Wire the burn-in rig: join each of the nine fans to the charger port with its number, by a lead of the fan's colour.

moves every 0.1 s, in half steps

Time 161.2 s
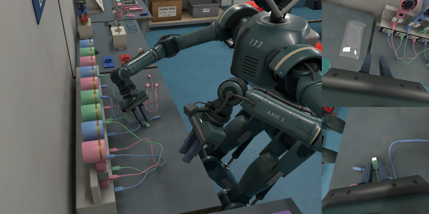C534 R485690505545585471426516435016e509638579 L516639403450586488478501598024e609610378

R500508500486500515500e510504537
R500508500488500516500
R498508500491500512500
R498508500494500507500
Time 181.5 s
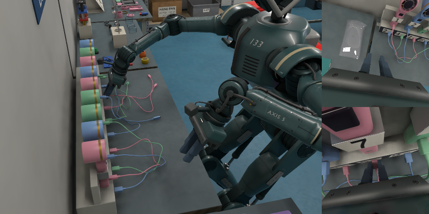C534 R439684546453588491477498597016e514623606 L517639403450586488478501598024e609610378

R504500501
R506500501
hold
hold
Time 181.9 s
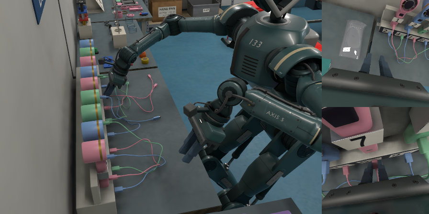C534 R439684546451587490477498597016e514623607 L516639403450586488478501598024e609610378

hold
hold
hold
hold
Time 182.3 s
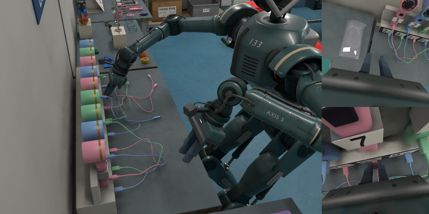C534 R439684546451587490477498597016e515623607 L516639403450586488478501598024e609610378

hold
hold
R506500501500500500512
hold
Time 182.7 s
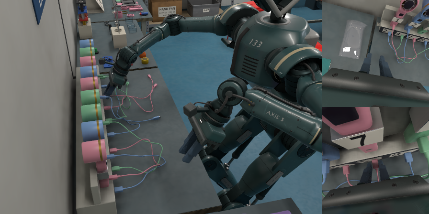C534 R439684546451587490477498597024e515623607 L516639403450586488478501598024e609610378

hold
hold
R502496500500502500500
R512482503500506500500
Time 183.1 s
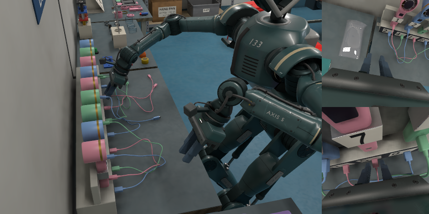C534 R440683546451587490478498598028e515623607 L516639403450586488478501598024e609610378

R521466507500512498500
R522452511500526498497
R517448516499540496500e494474499
R513450525499552496500
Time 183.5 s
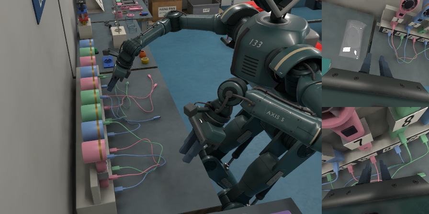C534 R444673549451587501500499600025e515620609 L516639403450586488478501598024e609610378

R512458536499556494500
R516472545499558494500
R517484551499560496500
R522494558499560496500
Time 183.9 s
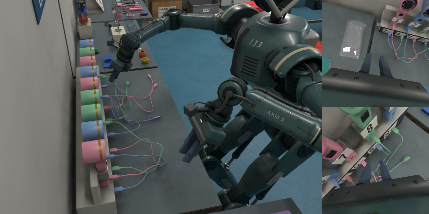C534 R447668558458589520541498591025e514617608 L516639403450586488478501598024e609610378

R523500563497560495500
R524502565497560495500e508494512
R524502565497558495500
R525500563498558498500
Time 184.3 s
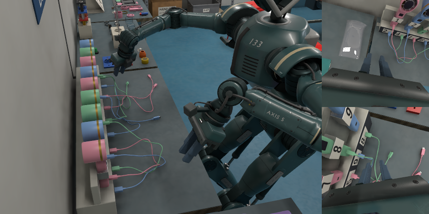C534 R452668571473590533575498566025e516616610 L516639403450586488478501598024e609610378

R525506561498560498500
R522514554497560495500
R520524548497558495500
R517544535497554497500
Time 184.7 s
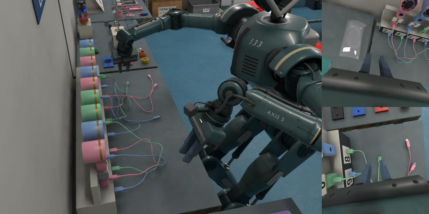C534 R457671582491591541596497529025e517618612 L516639403450586488478501598024e609610378

R513556524496550499500
R507554514498538500500e498518491
R504538509498526500500e497510493
R502520502500512500500e499506496
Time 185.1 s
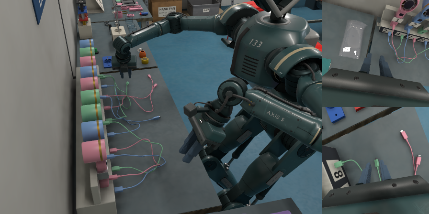C534 R459681585501592540600497505025e516622610 L516639403450586488478501598024e609610378

R502506500500504500500e498502498
hold
hold
R498506500502500492500
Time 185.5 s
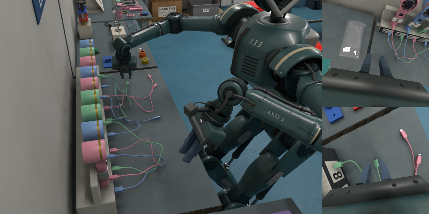C534 R459681585501591540600497504025e516622610 L516639403450586488478501598024e609610378

R498512502502500484500
R498520502503498476500
R498522502504498472500
R500522500504498474500
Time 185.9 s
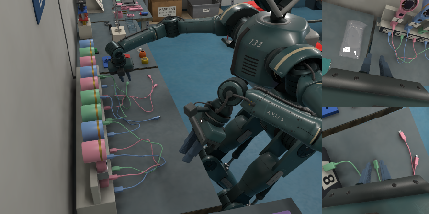C534 R458685585517589543598479504025e512624603 L516639403450586488478501598024e609610378

R500520500502498482500
R504522501500498490500
R506524499
R504516499
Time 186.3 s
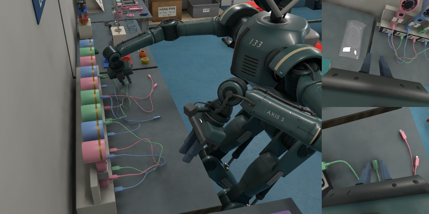C534 R459689585522587543596473505024e511626598 L516639403450586488478501598024e609610378

R500506500
hold
R500502500500500500497
hold
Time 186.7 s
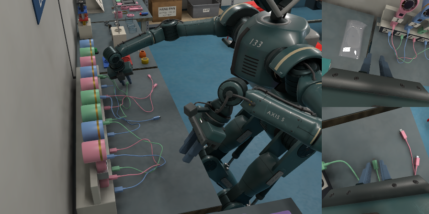C534 R459689585522588543596473505021e511627598 L516639403450586488478501598024e609610378

hold
R500502500502500500497
hold
R500500500500500498497
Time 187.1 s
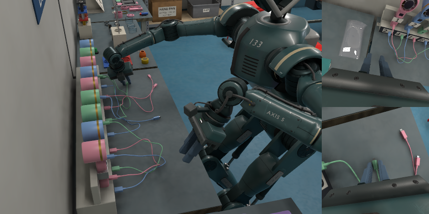C534 R459690585522587543596474505015e511627598 L516639403450586488478501598024e609610378

hold
R500500500500500500497
hold
hold
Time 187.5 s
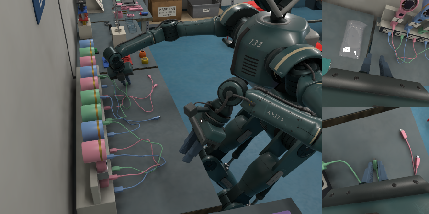C534 R459690585522588543596473505014e511627598 L516639403450586488478501598024e609610378

R500502500500500502500
R500506500500500510500
R500508500500500518500
R500508502498500526500
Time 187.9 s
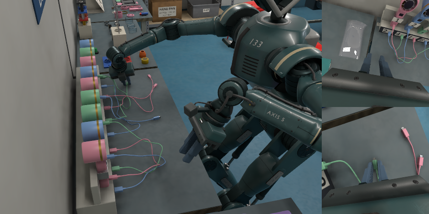C534 R459690585514589543598482505014e512627602 L516639403450586488478501598024e609610378

R498508502498500528500
R498508502499500524500
R498506500498500516500
hold
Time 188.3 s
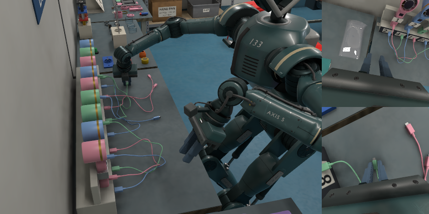C534 R459691585500591542600497505014e516627608 L516639403450586488478501598024e609610378

hold
hold
R500504500500500500493
R500502500500500500493
R500502500500500500493e500492502
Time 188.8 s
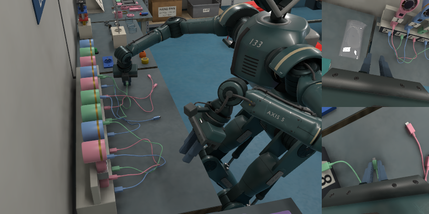C534 R459691585500591542600498505012e517627609 L516639403450586488478501598024e609610378

R500502500500500500494
R498502500500500500494
R500502500500500500494
hold
hold
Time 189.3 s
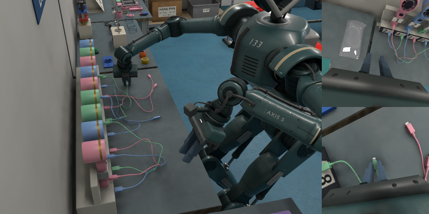C534 R459691585500591542600498505011e516626609 L516639403450586488478501598024e609610378

R498482500500494500500
R498460498500488500500
R497430495502482500500
R500414492502476498500
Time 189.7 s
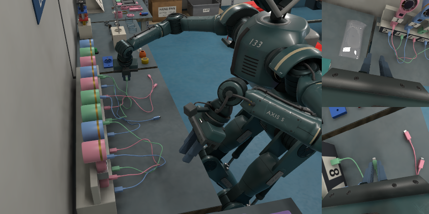C534 R459681585496590542599498515011e517623611 L516639403450586488478501598024e609610378

R498402481502470500500
R502408466502466500500
R505436435502462500500e487474487
R505468407502460500500e477486468
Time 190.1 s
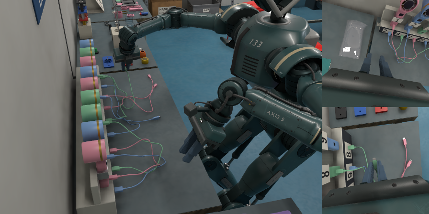C534 R459665575485590541592497540011e516617611 L516639403450586488478501598024e609610378

R506490393502462502500e471494456
R507498391502462502500
R507500391502462502500
R509500389502462502500
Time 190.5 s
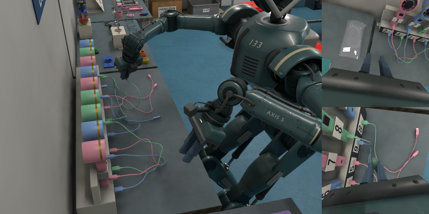C534 R460664552473589536577498563011e510616601 L516639403450586488478501598024e609610378

R509502389502462502500
R509502389500464502500
R509502389500464502500e478494433
R509500387499462504500
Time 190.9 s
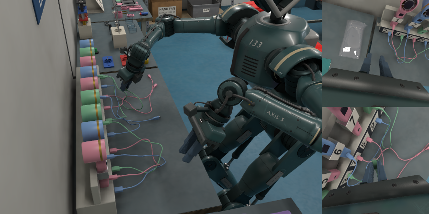C534 R462665529463589528558499581011e505617587 L516639403450586488478501598024e609610378

R509498389501462504500
R509500389502462502500
R509500387502462502500
R509500389500462502500
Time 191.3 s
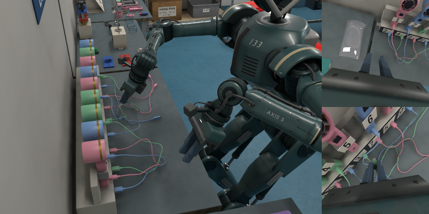C534 R464665506455588518534498594011e502617572 L516639403450586488478501598024e609610378

R509500389500462502500e499494426
R509500387500462502500e502492427
R511498388501462504500e507494426
R511500388501462504500e511496425
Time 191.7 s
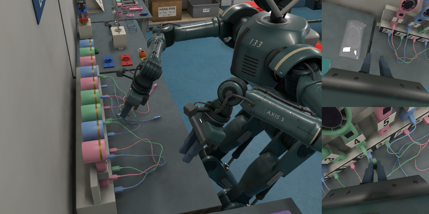C534 R466665483451587505507498600011e503616556 L516639403450586488478501598024e609610378

R510500392499464504500
R512502396500464502500
R508510413500468502500
R503520433500476502500
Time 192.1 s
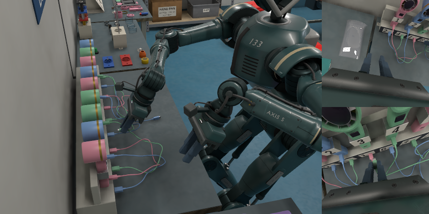C534 R467666463450586494483498599011e506616542 L516639403450586488478501598024e609610378

R494530462499484504500
R491534484499490504500
R493524496
R498508500
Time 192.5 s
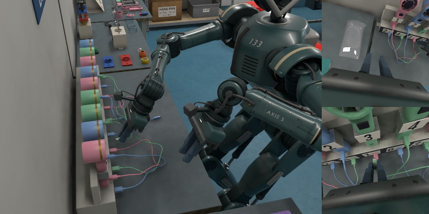C534 R466672459449585490477497597011e508620538 L516639403450586488478501598024e609610378

hold
hold
R484496498500500498500
R470494497501500496500
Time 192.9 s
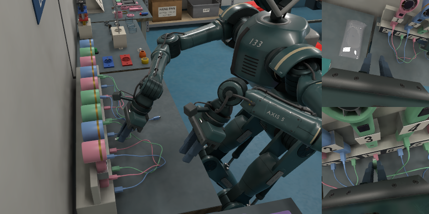C534 R464671459450586490477497597011e508620538 L516639403450586488478501598024e609610378

R460492495501500496500
R462492495501500496500
R468494495
R479498495
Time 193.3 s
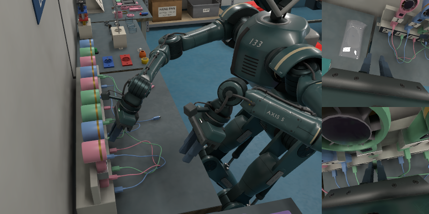C534 R457670458452587491477497597011e510618534 L516639403450586488478501598024e609610378

R482500496
R482500496
R477502495
R468502495
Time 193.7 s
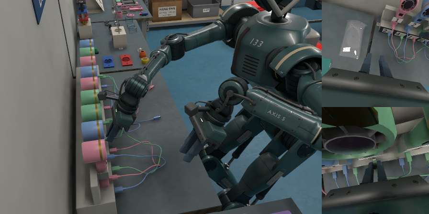C534 R456670457453588492477497597011e511618531 L517639403450586488478501598024e610610378

hold
hold
R487502501
R499502504e488494518
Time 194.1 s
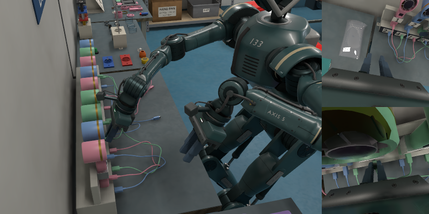C534 R455670457453588491477497597011e512618530 L516639403450586488478501598024e610610378

R502502502e491498512
Re497498505
hold
hold
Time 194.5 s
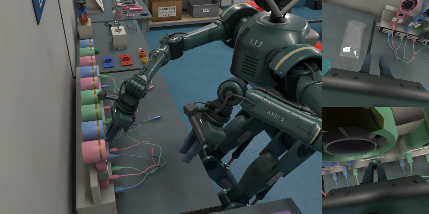C534 R455670457452587491477498597011e511617532 L516639403450586488478501598024e609610378

R490502500
R482502498
R472502496
R464502494
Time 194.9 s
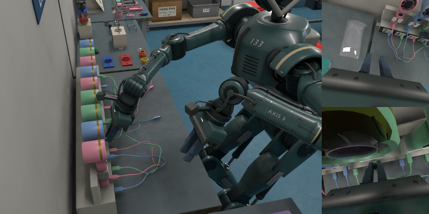C534 R455669457454589492477497597011e512617529 L517639403450586488478501598024e610610378

R464502496
hold
R476502499
R484502500
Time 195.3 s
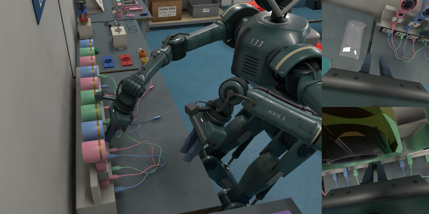C534 R454669457454589492477497597011e513617528 L517639403450586488478501598024e610610378

R491502502
R498502502
R500502502
hold
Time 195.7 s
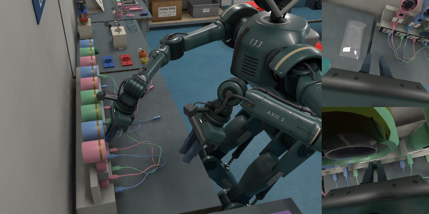C534 R454670457452587491477498597011e511617531 L516639403450586488478501598024e609610378

hold
R490502500
R480502497
R470502495
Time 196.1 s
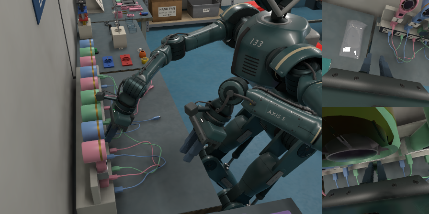C534 R454669457453588491477497597011e512617530 L517639403450586488478501598024e609610378

R464502496
R462502495
R464504496
R472502498
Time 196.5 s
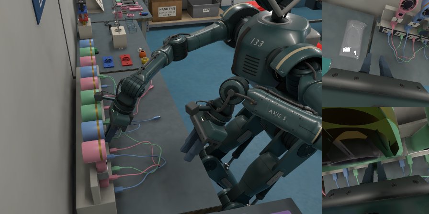C534 R454669457455589492477497597011e513617527 L517639403450586488478501598024e610610378

R482502500
R489502502
R498502502
R498502502
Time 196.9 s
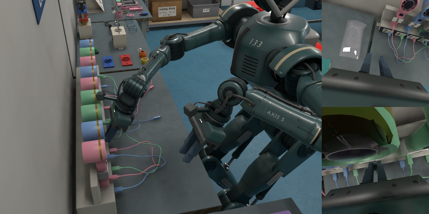C534 R454670457452587491477498597011e511618530 L516639403450586488478501598024e609610378

R498502502
hold
hold
R502502502
R503502503
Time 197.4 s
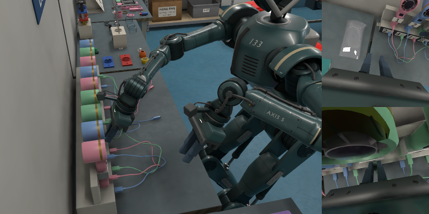C534 R454670457451587491477498597011e511618531 L516639403450586488478501598024e609610378

R503502503500502500500
hold
hold
R503502503500500498512
hold
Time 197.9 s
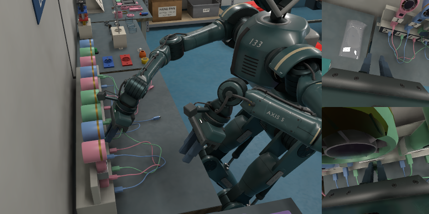C534 R454670457451587491477497597015e511618531 L516639403450586488478501598024e609610378

hold
hold
R504496501
R516482504500494500500
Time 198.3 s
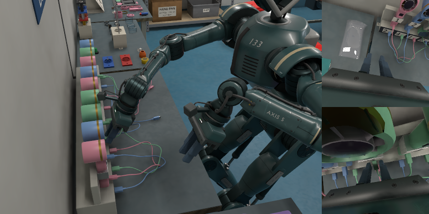C534 R455670457452587491477498597023e511618532 L516639403450586488478501598024e609610378

R527468508500486502505
R532466520500472502500e471482565
R532472532498458502500e467488589
R527484535498446502500e472498594
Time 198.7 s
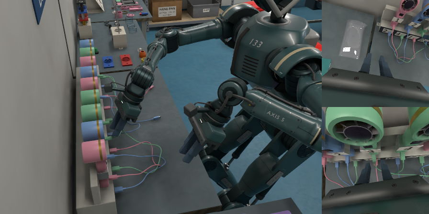C534 R461664461453587481459498591028e505615544 L516639403450586488478501598024e609610378

R525492532498442500500e481506590
R525498534498440500500e487510583
R528500537498440502500e493512585
R529500542498440502500e498510582
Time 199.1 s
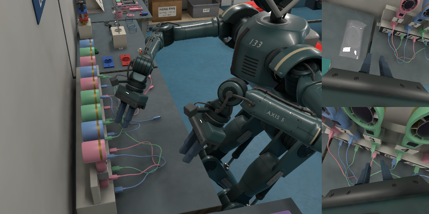C534 R467663468466586462425499566028e502617563 L516639403450586488478501598024e609610378

R531500542498440502500
R531500544498438502500
R531500544498440502500
R530500546498440502500
